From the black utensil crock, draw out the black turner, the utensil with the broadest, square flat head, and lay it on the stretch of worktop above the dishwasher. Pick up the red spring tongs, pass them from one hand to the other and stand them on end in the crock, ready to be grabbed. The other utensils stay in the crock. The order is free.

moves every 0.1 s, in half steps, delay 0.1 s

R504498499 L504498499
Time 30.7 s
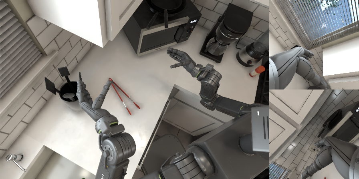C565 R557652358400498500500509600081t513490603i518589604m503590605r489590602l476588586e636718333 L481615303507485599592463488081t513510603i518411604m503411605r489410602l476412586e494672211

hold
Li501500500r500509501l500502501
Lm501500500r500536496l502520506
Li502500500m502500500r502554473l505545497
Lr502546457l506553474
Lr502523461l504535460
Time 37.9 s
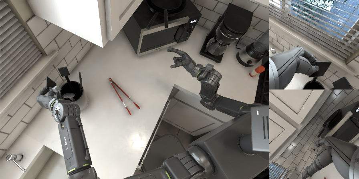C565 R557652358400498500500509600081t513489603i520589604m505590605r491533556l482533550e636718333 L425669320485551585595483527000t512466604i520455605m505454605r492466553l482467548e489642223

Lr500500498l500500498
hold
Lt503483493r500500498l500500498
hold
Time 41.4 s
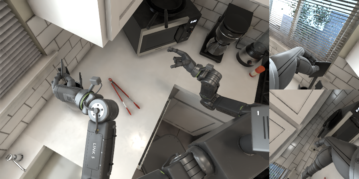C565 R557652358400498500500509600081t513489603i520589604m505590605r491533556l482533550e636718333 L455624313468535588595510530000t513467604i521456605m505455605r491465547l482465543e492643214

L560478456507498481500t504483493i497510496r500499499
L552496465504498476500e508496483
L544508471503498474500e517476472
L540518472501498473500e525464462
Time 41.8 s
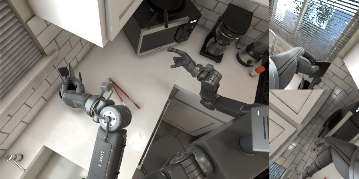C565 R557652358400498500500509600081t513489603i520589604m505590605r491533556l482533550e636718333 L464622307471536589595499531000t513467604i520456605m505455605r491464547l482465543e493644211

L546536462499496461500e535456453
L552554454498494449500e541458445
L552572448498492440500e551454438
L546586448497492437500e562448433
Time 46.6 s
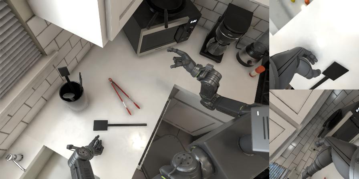C565 R557652358400499499499508600081t513492604i520585605m505587605r491533556l482533550e639717335 L474734277532545583487415551023t513478604i520443605m505443605r491466556l482468550e496650203

R479544491538478479500t500504501i500498500m500499500e579478546 L490458472501506502500t500503500i500497500m500497500
R472554489547472474500t500510502i500495501m500497501r500501499l501500499e576474543 L483436469503514503500t500509500i500491500m500492500
R467562486553468473500t500503500i500499500m500499500r500501500l500499500e570470541 L478418473508522506500m500492500
R465564487556466472500t500506501i500497501m500496500r500500499l500500499 L476400490511534509500
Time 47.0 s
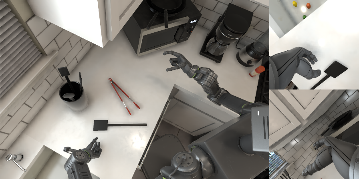C565 R552660356401511488487487598071t513499605i520581606m505584606r491534555l482533550e651713342 L472726273535545582491414551032t513483605i520438605m505438605r491466556l482468550e499646200

R463566486556466472500t500496499i500503500m500499500r500500501l500499500 L477390508516544512500
R463566486556466470500 L483388528521552515500
R463564486556466470500i500502499m500501500 L486392539527554515500
R463564486558464469500 L491396548532556518500
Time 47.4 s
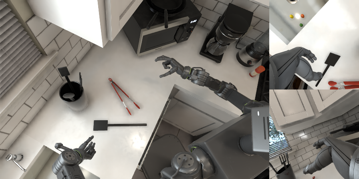C565 R546671353408533477465462585072t513497605i520583606m505582606r491534556l482532550e658706349 L469709274551541576509410543040t513487604i520434605m505434605r491466556l482468550e499645200

R462562484558464471500 L494400554534556517500
R462562484556464472500 L497404557538554518500e480516531
R460562482556464472500 L500408560541552520500e479498537
R460562482556464472500 L503416562545550521500e478486541
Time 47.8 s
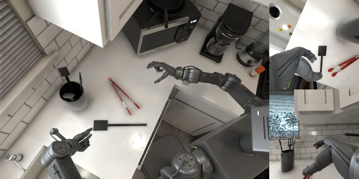C565 R539683350421555474442445561073t513496605i520582605m505583606r491534556l482532550e658695357 L468693282569533564528406519040t513487604i520434605m505434605r491466556l482468550e496647204

R459560480556462472500 L506420565545550521500e477486546
R459560480556462472500 L506424567548548522500e476492548
R459560480558462471500 L509426568550546521500e478496548
R459560478558464471500 L511430570550544523500e482488547
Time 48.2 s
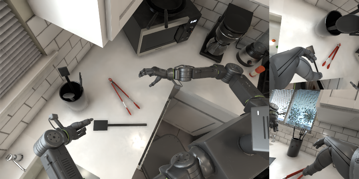C565 R532694347436574480424442528073t513496605i520582605m505583606r491534556l482532550e651680364 L468679293582529549540410486040t513487604i520434605m505434605r491466556l482468550e493645211

R461560478558464471500 L513434569553542525500e486472547
R460560476557464474500 L515440568551540527500e489464549
R460560476557464474500 L516446566549536526500e491466548
R460558476557464474500 L515456554539528522500
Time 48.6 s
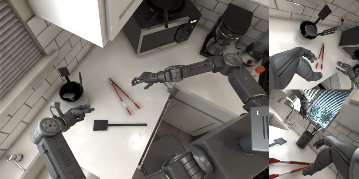C565 R525705344451587494413451493073t513496605i520582605m505583606r491534556l482532550e637663365 L470669303589529536544425451040t513487604i520434605m505434605r491466556l482468550e491640218

R458558476557464474500 L513468540530520517500
R458558476558462476500 L508480523
R460558476558462476500
R462556475558464478500
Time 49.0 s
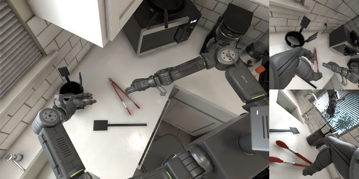C565 R518715341463592514412471461073t513496605i520582605m505583606r491534556l482532550e618647357 L471665310590531531544437436040t513487604i520434605m505434605r491466556l482468550e490638222

R465550479554468479500e388444405
R472538483543474484500e410464415
R482528486532482489500e433476430
R491514490e458486454
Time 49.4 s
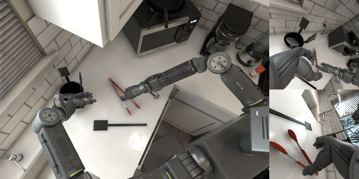C565 R512723338469589534419495441073t513496605i520582605m505583606r491534556l482532550e602640344 L471664310590531531544438435040t513487604i520434605m505434605r491466556l482468550e490638222

R498508494510496497500e476496473
Re488498487
hold
hold
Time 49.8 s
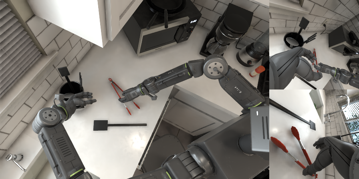C565 R511725338470587539421500439073t513496605i520582605m505583606r491534556l482532550e600639341 L471664310590531531544438435040t513487604i520434605m505434605r491466556l482468550e490638222

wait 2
R505498496
R509498493
R510498493
Re504508507
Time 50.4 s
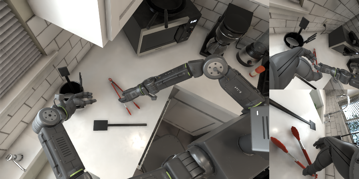C565 R511724337470587539421500439073t513496605i520582605m505583606r491534556l482532550e601640342 L471664310590531531544438435040t513487604i520434605m505434605r491466556l482468550e490638222

hold
hold
hold
hold
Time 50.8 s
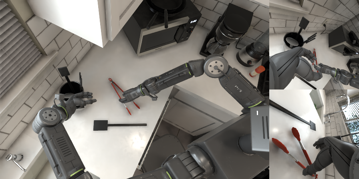C565 R512724337470587539421500439073t513496605i520582605m505583606r491534556l482532550e601640343 L471664310590531531544438435040t513487604i520434605m505434605r491466556l482468550e490638222

R504506501e495504495
R501514504e493514496
R498528507e485522490
R493540510t500502500i500496500m500498500e477532484
R487546514t500504500i500494500m500496500e487558499 Le499498504
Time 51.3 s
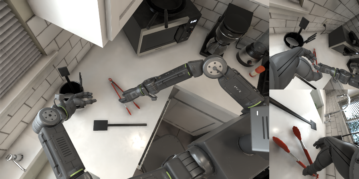C565 R511728338470587538421500439073t513496605i520582605m505583606r491534556l482532550e600643342 L471664310590531531544438435040t513487604i520434605m505434605r491466556l482468550e490638222

R487550514500498500500t500504500m500496500e502582516 Le499498504
R491542513t500504500m500496500e513586523
R496534514t500504501i500497501r500500499e516576518
R499522511t500501500i500500501e511556511
